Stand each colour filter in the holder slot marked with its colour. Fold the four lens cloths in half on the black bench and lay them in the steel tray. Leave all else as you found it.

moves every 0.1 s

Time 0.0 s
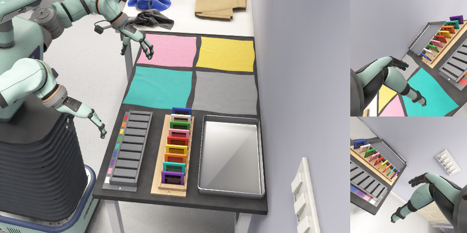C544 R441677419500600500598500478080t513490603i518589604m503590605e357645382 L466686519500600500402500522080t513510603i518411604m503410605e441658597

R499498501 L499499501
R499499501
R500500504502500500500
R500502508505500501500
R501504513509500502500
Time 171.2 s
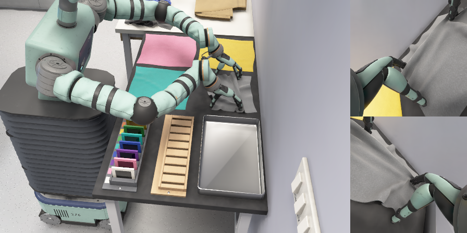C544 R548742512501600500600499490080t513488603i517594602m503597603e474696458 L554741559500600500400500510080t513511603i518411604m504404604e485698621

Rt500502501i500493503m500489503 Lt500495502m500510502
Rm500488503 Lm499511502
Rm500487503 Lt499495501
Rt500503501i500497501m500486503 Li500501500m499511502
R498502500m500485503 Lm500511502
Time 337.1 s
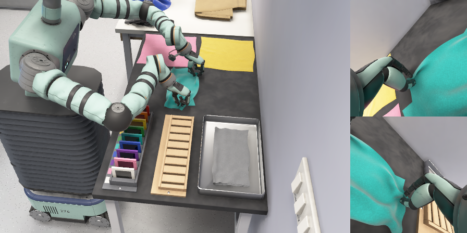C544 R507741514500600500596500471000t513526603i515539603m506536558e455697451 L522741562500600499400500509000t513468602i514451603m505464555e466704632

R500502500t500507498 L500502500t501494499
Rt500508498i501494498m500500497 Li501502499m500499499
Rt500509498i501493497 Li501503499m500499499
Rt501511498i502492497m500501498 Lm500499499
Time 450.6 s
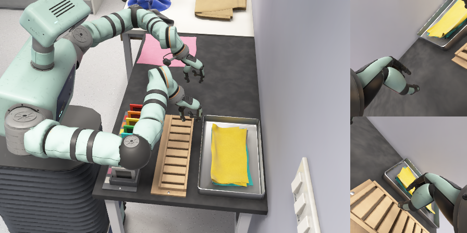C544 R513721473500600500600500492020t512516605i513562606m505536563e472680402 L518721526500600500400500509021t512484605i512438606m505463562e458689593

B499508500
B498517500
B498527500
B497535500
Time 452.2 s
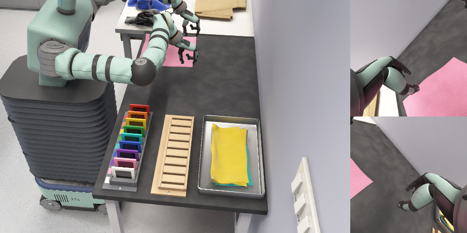C544 R513721560500600500600500492020t512516605i513562606m505536563e472680488 L518721613500600500400500509021t512484605i512438606m505463562e457689679

B496549500
B496541501
B497534500
B498526500
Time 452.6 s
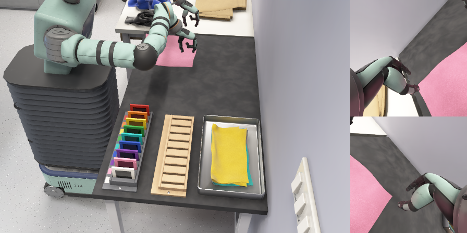C544 R513721580500600500600500492020t512516605i513562606m505536563e472680507 L518721633500600500400500509021t512484605i512438606m505463562e458689698

B498516500
R499499498 B499507500
hold
hold
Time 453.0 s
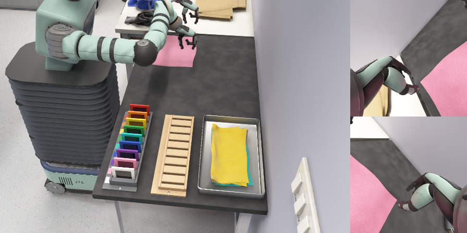C544 R513721584500600500600500492020t512516605i513562606m505536563e472680512 L518721637500600500400500509021t512484605i512438606m505463562e458689703

hold
hold
hold
hold
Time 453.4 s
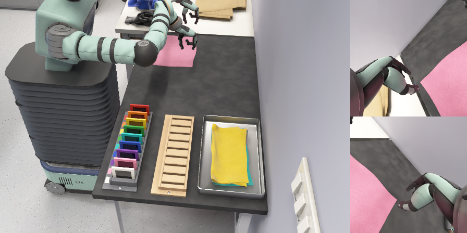C544 R513721584500600500600500492020t512516605i513562606m505536563e472680512 L518721637500600500400500509021t512484605i512438606m505463562e457689703

hold
hold
Le501492500
Le500480501
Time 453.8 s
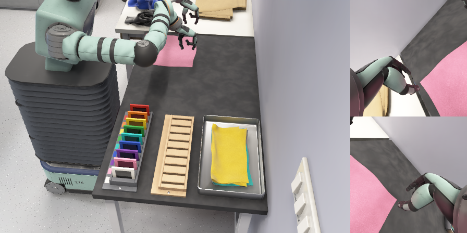C544 R513721584500600500600500492020t512516605i513562606m505536563e472680512 L518721637500600500400500509021t512484605i512438606m505463562e457687703

Le499475502
Le500476500
Le500479499
hold
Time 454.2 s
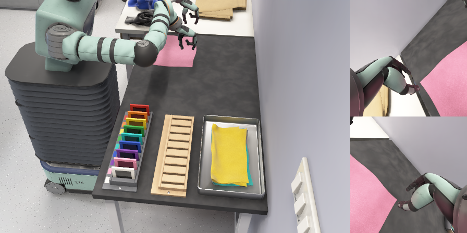C544 R513721584500600500600500492020t512516605i513562606m505536563e472680512 L518721637500600500400500509021t512484605i512438606m505463562e456676704

hold
hold
R499500500 L499500500
R498502499 L499502499
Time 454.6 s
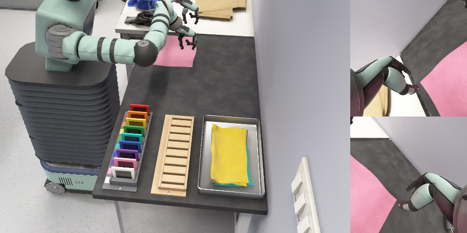C544 R513721584500600500600500492020t512516605i513562606m505536563e472680512 L518721637500600500400500509021t512484605i512438606m505463562e456676704

R498506499 L499505499
R498509499 L499509499
R497513500 L499513499
R497516500500501500500 L499516499e503506498
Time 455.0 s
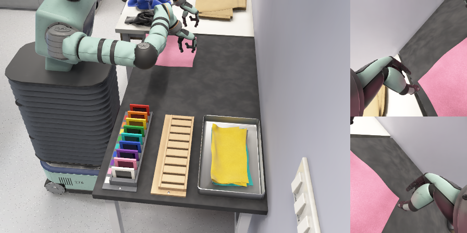C544 R513726584500600500600500492020t512516605i513562606m505536563e472683512 L518726637500600500400500509021t512484605i512438606m505463562e456678704

R497517499 L499517499500501500500
R497517499 L499516499
R497517499 L499517499
R498517499 L499517499
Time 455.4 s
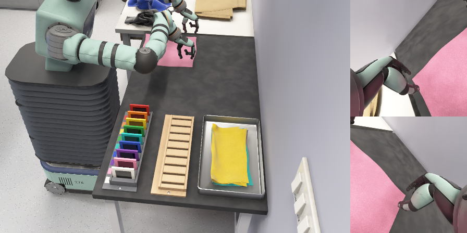C544 R512734584500600500600500491020t512516605i513562606m505536563e472688512 L518734637500600500401500510021t512484605i512438606m505463562e457681704

R499514500 L499514499
R499511500 L499510499
R498506499 L499506500
R498503499 L499503500
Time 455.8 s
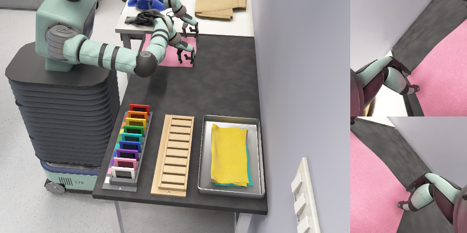C544 R512740584500600500600500491020t512516605i513562606m505536563e472692512 L518740637500600500401500510021t512484605i512438606m505463562e457684703

hold
hold
hold
R499499499 L499499499
R499500499 L499500499
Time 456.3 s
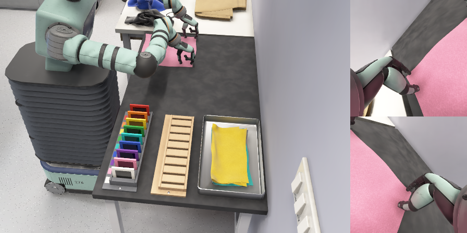C544 R512741584500600500600500491020t512516605i513562606m505536563e472692512 L518741637500600500401500510021t512484605i512438606m505463562e457685703

R499501499 L499501499
R499501499 L498501499
L498501499
R499502499
Ri499500500 L499502499
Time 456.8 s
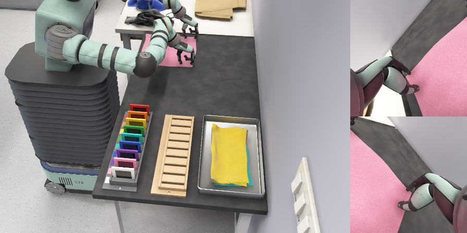C544 R512741584500600500600500491020t512516605i513562605m505536563e471693512 L518741637500600500400500510020t512483605i512437606m505463562e457685703

R499501499 Lt501500500
Rt501500500
R499501499 L499501500t501501500i501501499
hold
L499501499
L499501499
Lt501500500
hold
Ri500500499
Rt502499499
Rt501505500i500495500 Lt501496500i500504500
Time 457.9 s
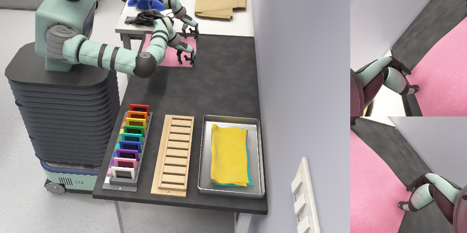C544 R512741584500600500600500491020t512516604i513563605m505536563e472693513 L518741637500600500401500510020t512484604i513438605m505463562e457685703

Ri500496500
Rt500504500
Rt500505500i500495500 Lt501495500i500503500
Rt500505500
Rt500505500i500495500 Li500503500
Rt500506500i500494500 L500502499t501499500i500503500
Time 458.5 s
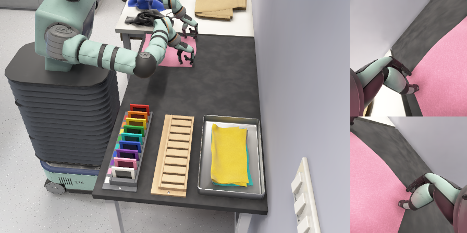C544 R512741584500600500600500491016t512519605i512560606m505536563e472693513 L518741637500600500401500510017t512483605i513442605m505463562e457685703

R499502499t500507500i500494500 Li500504501
Rt500507499i500493499 Li500504500
L499501500i500505500
R500502499t501511497i502489497m500500498 Li500507500
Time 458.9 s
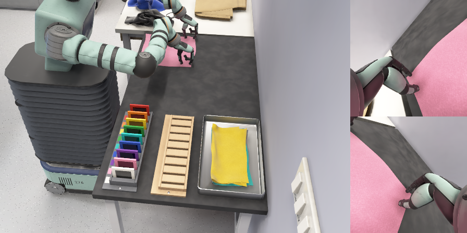C544 R512741584500600500600500491013t512521605i512557606m505536563e472693513 L518741637500600500401500510017t512483605i513444606m505463562e457685703

R500501499t501515496i502488497m500500497 L499502500
Lt501495499i501506498
R500500499m500500497 L498502500t501489499i502510497m500500498
Rm500500497 Lt501486497i502514495m500500497
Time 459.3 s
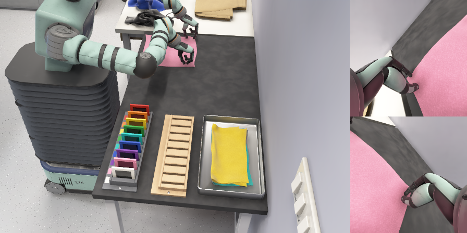C544 R512741584500600500600500491000t513533602i514545603m505536559e472693513 L518741636501600500401501510011t513479604i513446606m505463562e457685703

Rt500497502i499503503m500500503 Li502513496
R499499499t500497503 Lm500500497
R499500499t500499502i500501502
R499502499t500502501i500498501 Lm500500497
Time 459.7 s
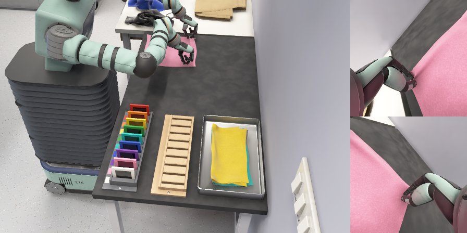C544 R512741584500600500600500491000t513533604i514545605m505536562e471693512 L518741637500600500401500510000t514471603i515458602m505463558e457685703

Rt500503501 Li500502500
Rt499504500i500497500 L499501499m500500497
R500502499t500505500i501495499 Lt500496499
R500502499t500506499 L500501500t500495499i500503499m500500498
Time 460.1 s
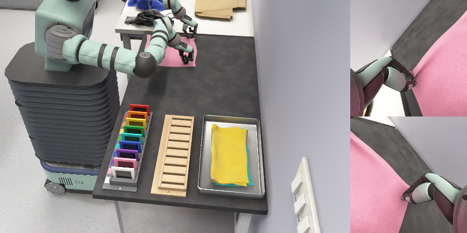C544 R512741584500600500600500491000t513534605i514543606m505536562e471693513 L518741636500600500400500510000t513471602i514458603m505463555e457685703

Rt500505499 L500502500m500500498
Rt500509497i501492497m500500499 Lm500499498
R500501499t501513495i502488495m500500497
L500501500
R500502499m500500497
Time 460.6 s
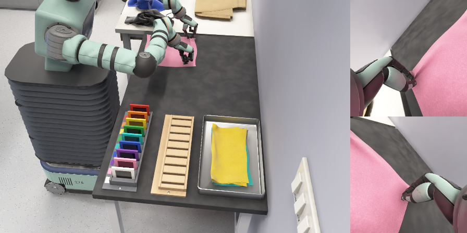C544 R512741584500600500600500491000t513535605i516542605m505536560e472693513 L518741636500600500401500510000t513471603i514458603m505462553e457685703

Rm500500497
R500499499 L500499499
Rm500500497
Li500504499
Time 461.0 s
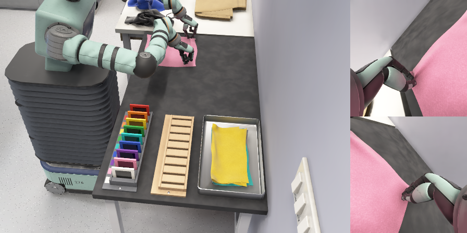C544 R512741584500600500600500491000t512535605i517541605m505536557e472692513 L518741636500600500401500510000t513471603i514458603m505462553e457685703

Rm500500497
Lt500494499
Rm500501498 Li501504499
hold
R499499500m500501499 Lt501493498i501505498
hold
hold
hold
hold
hold
R499499499
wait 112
Rt502510496i499491496 L499499500t500494498i500503499
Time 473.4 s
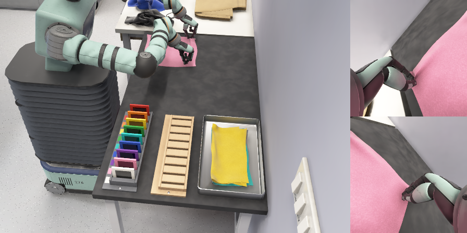C544 R512741584500600500600500491000t512535605i517541605m505538553e472692513 L518741636500600500401500510000t513470604i515459603m505462553e457685703

R499498499t501499499i498501500m500499504 L499498500t500501500i499495501m500500502
R500496500t501486500i497514501m500500505 L499496500t500510501i499484502m500501505
R501495500500500501500t501483500i498522501m500498507 L499494499500500501500t500513501i499480502m500501505
R501494501t500484500i498517500m500499506 L499493499i499484501
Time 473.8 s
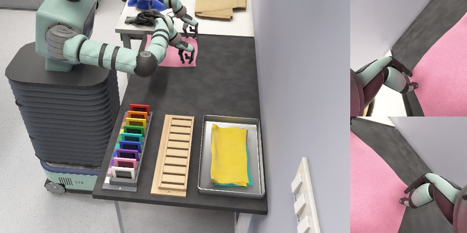C544 R512740584499600500600501491011t513523605i514557606m505536559e472692513 L518740637499600500401499510014t513480604i513443606m505463557e457685703

R502493501m500500504 L499492499m500500502
R503494501500500501500m500501502 L499492499m500500505
R503495501 L499494499501500501500
R502496501 L499496499
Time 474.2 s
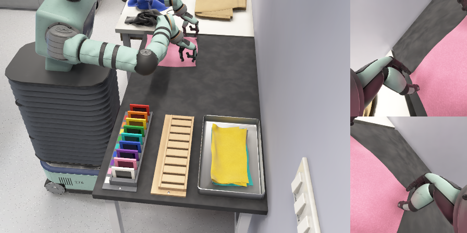C544 R514738585498600500600502491020t513516605i513562606m505537562e472691514 L518738637498600501401498510020t513483604i513438606m505463562e458683703

R501497501 L499497499
L499497499
hold
hold
hold
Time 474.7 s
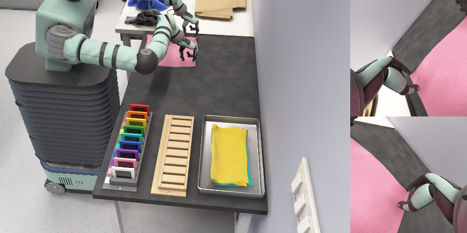C544 R514738585498600500600502491020t513516605i513562606m505537562e472690515 L518737637498600501401498510020t513483604i513437606m505463563e458683703

R499499499 L499499498
R499500499 L498500497500499500500
R499502500500498500500 L498500495
R499503500500497500500 L498501494500499500500
